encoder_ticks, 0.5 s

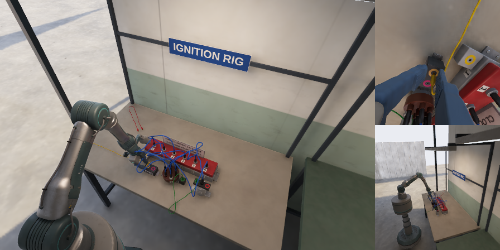R joints 7 56 104 -57 19 149, 576 -137 68, 10 -29 -95, 97 -18 16, 24. Torso joints 330. Base. Camera -141 -449 1179, 70 5 -71, 9 -100 2
2130,2690,3237,1400,2263,3742,24,330,0,0,2048

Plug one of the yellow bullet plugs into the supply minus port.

2163,2691,3222,1600,2235,3512,24,330,0,0,2048
